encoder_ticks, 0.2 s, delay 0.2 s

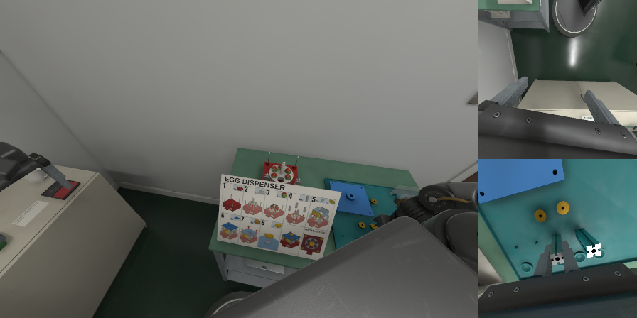R joints 89 103 -142 102 -38 -9 -62, 148 -636 69, 0 0 -100, -55 -83 0, 20. L joints 139 39 -122 124 -70 31 -145, 430 279 461, 0 0 -100, -71 71 0, 110. Torso joints 918. Base. Camera 124 -31 774, 63 -26 -73, -38 -93 0
3066,3219,431,3207,1618,1942,1342,20,3627,2488,658,3460,1247,2400,399,110,918,0,0,2048

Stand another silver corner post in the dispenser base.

2968,3249,684,3302,1453,1933,1412,0,3628,2487,657,3458,1247,2402,397,110,917,0,0,2048
